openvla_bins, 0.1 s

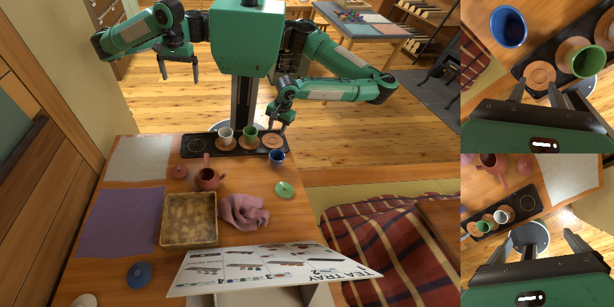R -185 -281 774, -2 65 76, -98 -15 10, 110. L 200 -101 912, -2 64 77, -77 -50 40, 48. Base. Camera 725, 2 -65 -76

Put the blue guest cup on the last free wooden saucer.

128 128 128 128 128 128 255 128 134 119 128 128 128 166 128 128 128
